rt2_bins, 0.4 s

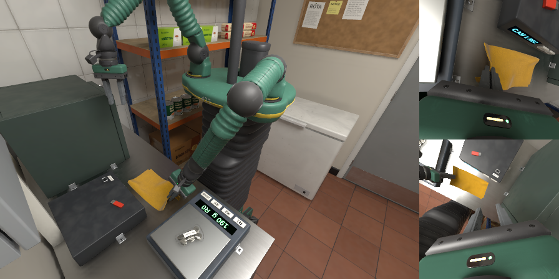R 485 -249 406, 6 5 -100, 66 -75 0, 39. L 473 41 35, 24 -42 -88, 0 -90 43, 3. Base. Camera 779 517 742, -62 -53 -58, -67 74 4

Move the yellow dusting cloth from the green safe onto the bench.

0 126 130 117 126 129 137 165 128 129 129 128 128 128 219 128 128 128
